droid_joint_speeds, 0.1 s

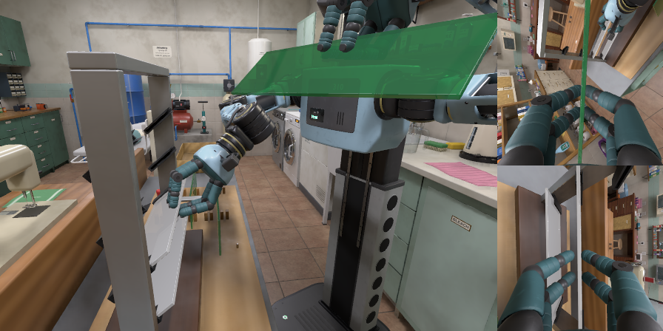R joints 76 -5 -82 72 24 -78 92, 609 121 212, 78 6 -62, 61 -24 75, 8, tips 18 -15 130, 19 9 130, -19 10 130, -19 -15 131. L joints 82 84 -33 128 -93 90 -133, 442 322 472, 77 -5 -63, -63 -11 -77, 0, tips 18 11 129, 19 -3 129, -19 -4 129, -19 9 130. Torso joints 711. Base. Camera 711 578 431, -46 -83 -31, -87 49 0

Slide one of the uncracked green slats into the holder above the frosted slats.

[-0.09, 0.52, 0.37, 1.11, 0.30, -0.48, 0.11, 0.95, 0.000, 0.000, 0.000, 0.000, 0.000, 0.000, 0.000, 0.000, 0.000, 0.000, 0.000, 0.000, 0.01, -0.04, 0.00, 0.00, -0.02, 0.03, 0.01, 1.00, 0.000, 0.000, 0.000, 0.000, 0.000, 0.000, 0.000, 0.000, 0.000, 0.000, 0.000, 0.000, 0.000, 0.000, 0.000, 0.00]
